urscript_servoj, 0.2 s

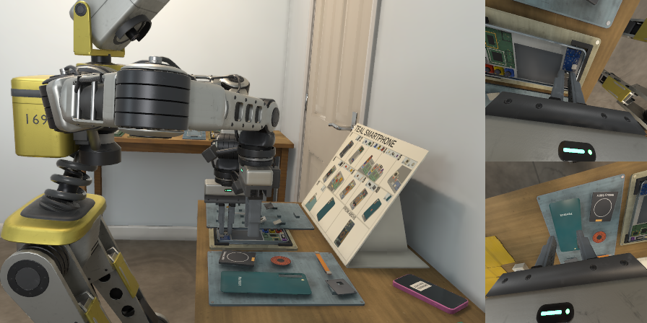R joints 102 57 -106 121 -87 82 -121, 374 -217 126, 0 0 -100, -6 100 0, 40. L joints 92 17 -114 112 -98 68 9, 330 27 21, 0 1 -100, -100 -5 0, 9. Torso joints 392. Base. Camera 308 -992 423, 5 97 -22, 100 -4 5
servoj([1.7801, 0.9952, -1.8419, 2.1101, -1.5223, 1.4326, -2.1077]) # right
rq_move(163) # right
servoj([1.5981, 0.2984, -1.9909, 1.9587, -1.7078, 1.1855, 0.1641]) # left
rq_move(234) # left
set_torso([0.392])
set_base([0.000, 0.000, 0.0000])

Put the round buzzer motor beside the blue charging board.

rq_move(224) # left
set_base([0.000, 0.000, -0.0003])
